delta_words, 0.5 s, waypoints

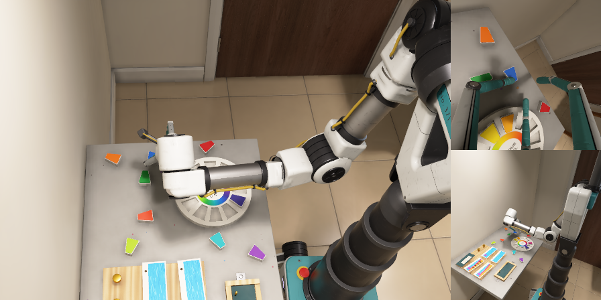R -47 1190 751, -9 83 55, 84 -24 50, 56, tips 0 -35 199, 30 17 200, -30 17 200. Base. Camera 1251, 8 84 53, 100 -9 0

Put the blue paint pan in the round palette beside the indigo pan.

R left 36 down 19 away 11 tipaway 4 cw 8 tipright 3 close 1t500500501i500500500m500500500 B500500500
